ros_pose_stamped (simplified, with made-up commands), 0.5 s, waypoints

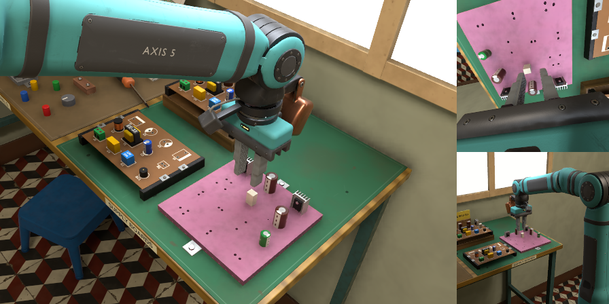R 646 -55 65, -1 1 -100, -3 100 1, 27. Camera 219 -410 561, 56 53 -63, 73 -68 7
pose: {position: {x: 0.6458, y: -0.0546, z: 0.0653}, orientation: {x: 0.016, y: -1.000, z: -0.004, w: 0.003}}
gripper: {position: 0.0272}

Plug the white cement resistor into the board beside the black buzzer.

pose: {position: {x: 0.6490, y: -0.0687, z: 0.0473}, orientation: {x: 0.012, y: -1.000, z: -0.002, w: 0.002}}
